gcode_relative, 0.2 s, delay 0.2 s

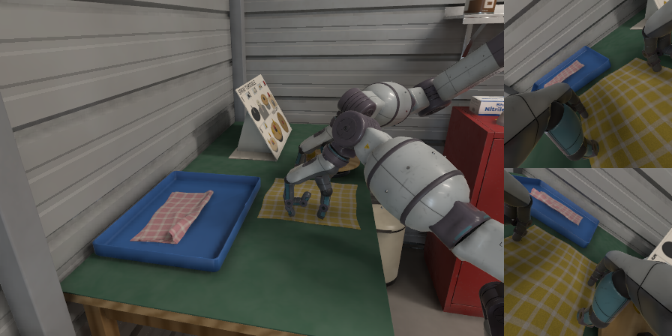R 650 -150 844, -3 0 -100, 100 -4 -3, 35, tips 21 20 154, 22 96 155, 9 54 93. L 655 67 843, -4 0 -100, -100 3 4, 34, tips 21 -20 153, 21 -96 155, 8 -54 93. Base. Camera 594 848 1290, 23 -89 -38, -97 -24 -3

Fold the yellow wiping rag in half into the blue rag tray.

T1 G91 G1 X-1.1 Y0.1 Z-2.7 A0.0 B0.0 C0.0 S35.2
T2 G91 G1 X-0.1 Y-0.1 Z-2.8 A0.0 B0.0 C0.0 S35.0
